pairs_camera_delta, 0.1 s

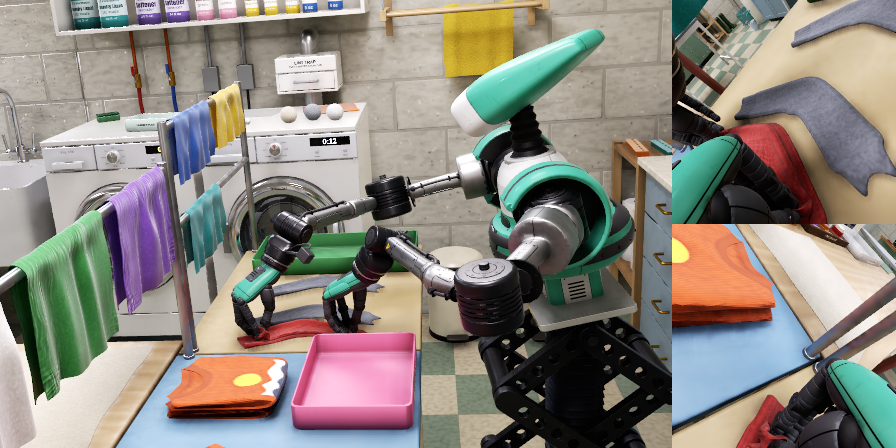R -160 218 1580, 8 96 28, -90 19 -40, 0, tips 14 36 124, 20 48 125, 4 48 125, -12 47 122, -28 49 109. L 28 206 1570, 8 95 29, 85 8 -52, 0, tips 14 -40 125, 18 -53 126, 3 -49 126, -12 -47 122, -28 -49 109. Base. Camera 675, -8 -95 -29

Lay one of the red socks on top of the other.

R: position x=-1 y=+0 z=-1 grip=+1 thumb thumb_x=+2 thumb_y=+12 thumb_z=-5 index index_x=+0 index_y=-2 index_z=-2 middle middle_x=-1 middle_y=+2 middle_z=-1 ring ring_x=+0 ring_y=+5 ring_z=+0 little little_x=-2 little_y=+7 little_z=+1 | L: position x=+2 y=+1 z=-1 thumb thumb_x=+3 thumb_y=-14 thumb_z=-6 index index_x=+2 index_y=+7 index_z=-3 middle middle_x=+1 middle_y=-1 middle_z=-2 ring ring_x=-1 ring_y=-9 ring_z=+1 little little_x=-2 little_y=-6 little_z=+2 | base forward=+0 left=+0 turn_left=+0.0
